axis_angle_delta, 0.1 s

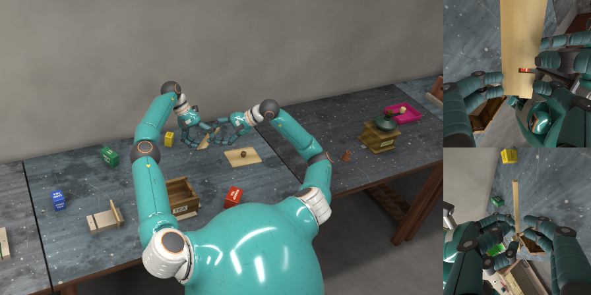R 525 -148 221, 43 60 -68, -52 -46 -73, 20, tips 0 -19 145, 12 18 146, -12 18 146. L 518 -99 198, -46 -41 -79, -60 -51 61, 40, tips 0 30 130, 12 -26 131, -12 -26 131. Base. Camera -531 525 1227, 63 -43 -65, -46 -88 12

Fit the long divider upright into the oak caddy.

right position: 0.4 0.5 -0.6; rotation: -0.97 0.23 0.00 0.5; gripper: 2.1; thumb: 0.0 0.0 0.0; index: 0.0 0.0 0.0; middle: 0.0 0.0 0.0
left position: 0.0 0.0 -0.1; gripper: 2.5; thumb: 0.0 -0.3 -0.1; index: 0.0 0.2 0.0; middle: 0.0 0.3 -0.1
